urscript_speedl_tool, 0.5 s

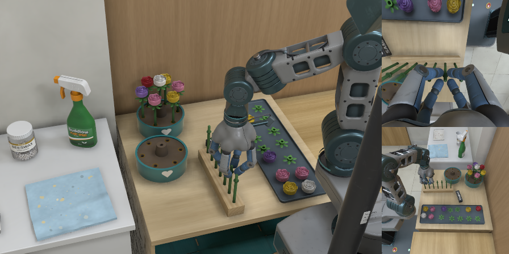R 124 927 971, 0 100 0, -44 0 -90, 19, tips 0 -19 158, 19 0 157, 0 19 158, -19 0 157. Base. Camera 1059, 1 63 78, 100 -2 0

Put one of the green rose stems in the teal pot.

speedl(in_tool([0.000, 0.000, 0.001, 0.00, 0.00, 0.00]), a=5)
rq_move(255)
set_thumb([0.000, 0.020, 0.000])
set_index([-0.017, 0.000, 0.001])
set_middle([0.000, -0.021, 0.000])
set_ring([0.017, 0.000, 0.001])
set_base([0.000, 0.000, 0.000])
